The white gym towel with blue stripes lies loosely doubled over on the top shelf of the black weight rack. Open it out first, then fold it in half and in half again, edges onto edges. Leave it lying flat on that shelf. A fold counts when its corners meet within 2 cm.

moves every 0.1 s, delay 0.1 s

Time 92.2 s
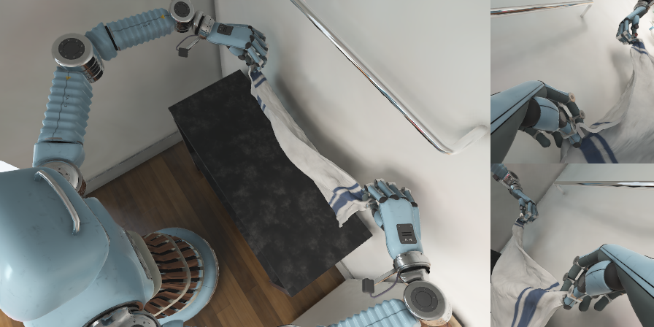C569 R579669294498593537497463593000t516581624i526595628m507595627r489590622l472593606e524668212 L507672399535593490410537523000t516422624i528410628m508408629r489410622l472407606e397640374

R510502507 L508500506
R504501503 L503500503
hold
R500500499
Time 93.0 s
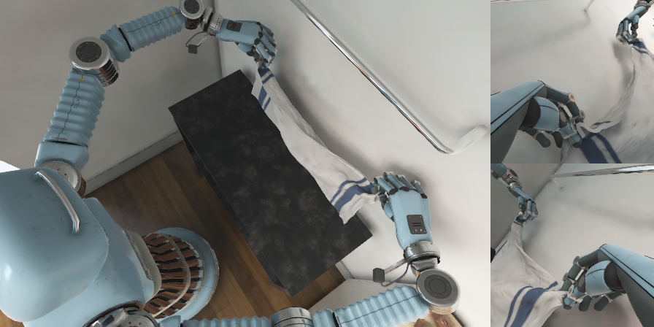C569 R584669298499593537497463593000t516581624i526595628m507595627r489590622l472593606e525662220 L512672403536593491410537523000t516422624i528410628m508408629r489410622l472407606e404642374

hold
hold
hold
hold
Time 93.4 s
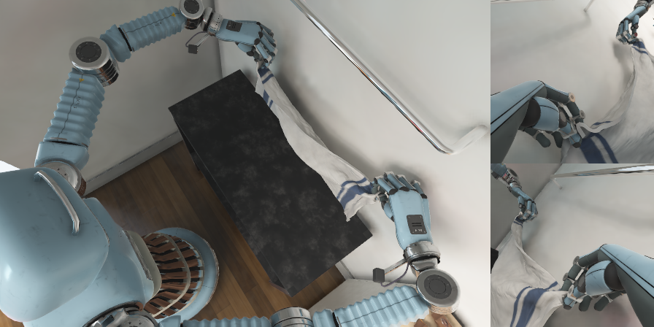C569 R584669298499593537497463593000t516581624i526595628m507595627r489590622l472593606e525662220 L512672403536593491410537523000t516422624i528410628m508408629r489410622l472407606e404642374

hold
hold
hold
hold
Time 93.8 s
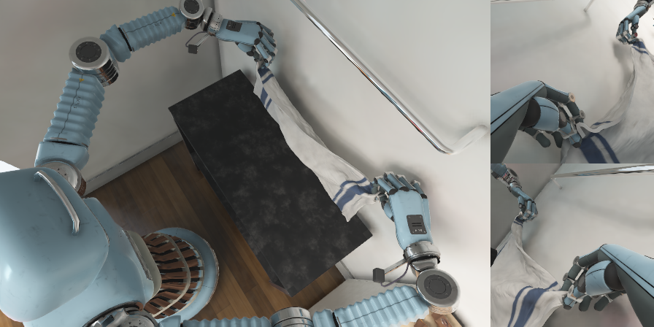C569 R584669298499593537497463593000t516581624i526595628m507595627r489590622l472593606e525662220 L512672403536593491410537523000t516422624i528410628m508408629r489410622l472407606e404642374

hold
hold
hold
hold
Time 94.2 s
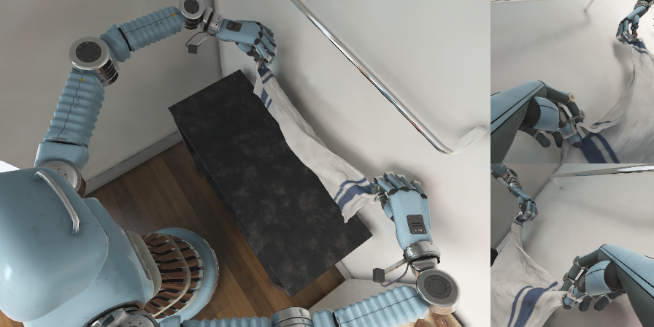C569 R584669298499593537497463593000t516581624i526595628m507595627r489590622l472593606e525662220 L512672403536593491410537523000t516422624i528410628m508408629r489410622l472407606e404642374

hold
hold
hold
hold
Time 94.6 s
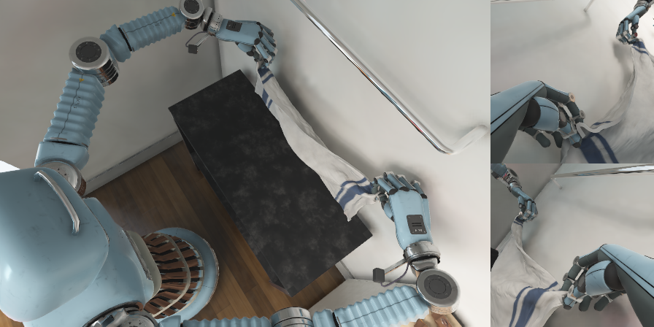C569 R584669298499593537497463593000t516581624i526595628m507595627r489590622l472593606e525662220 L512672403536593491410537523000t516422624i528410628m508408629r489410622l472407606e404642374

hold
hold
hold
hold
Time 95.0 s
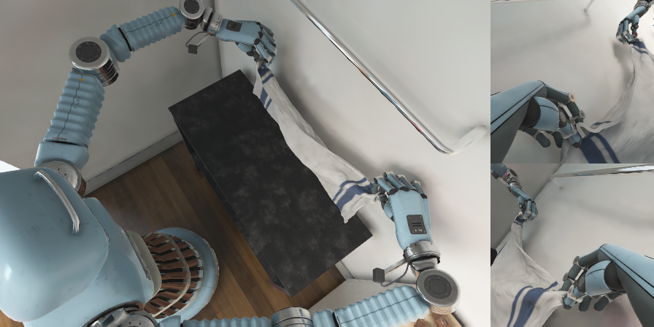C569 R584669298499593537497463593000t516581624i526595628m507595627r489590622l472593606e525662220 L512672403536593491410537523000t516422624i528410628m508408629r489410622l472407606e404642374

hold
hold
hold
R500505500 L500505500
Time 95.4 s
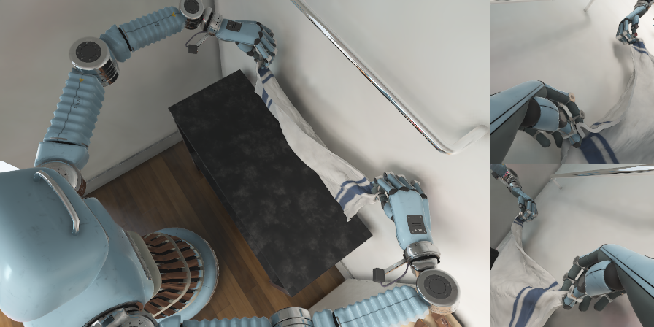C569 R584669298499593537497463593000t516581624i526595628m507595627r489590622l472593606e525662220 L512672403536593491410537523000t516422624i528410628m508408629r489410622l472407606e404642374

R500512500 L500513500
R500522500499499500500 L499524500500501501500
R500529500 L499533499e503511500
R498534499499498500500 L497538498501501502500e501513500
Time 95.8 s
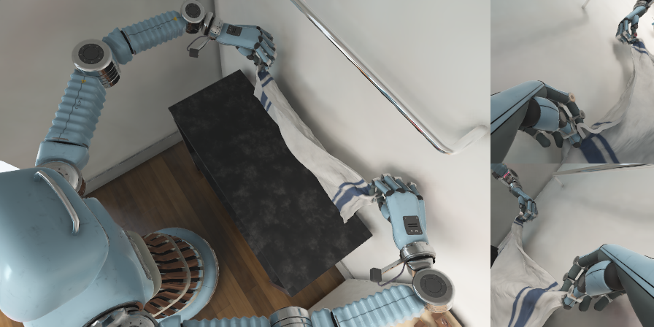C569 R584675298499593536496464593000t516581624i526595628m507595627r489590622l472593606e524665220 L511678403535593491410536523000t516422624i528410628m508408629r489410622l472407606e404645374

R494535496498497500500 L493538495501501503500
R485530490496495500500 L484532490501502503500
R477525485495492499500 L476525484501502504500
R472519482494491499500e495514478 L471519480502502505500
